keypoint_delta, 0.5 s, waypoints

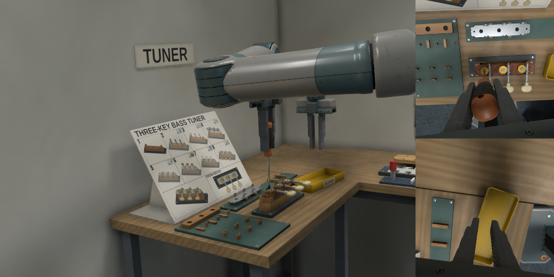R 367 348 1573, 0 100 -1, 81 -1 -59, 22. L 158 276 1286, 0 100 -1, 50 0 86, 33. Base. Camera 475, -1 19 98, 100 6 0

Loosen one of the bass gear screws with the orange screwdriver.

R500500500 L498500498447501487557501514 B500500500
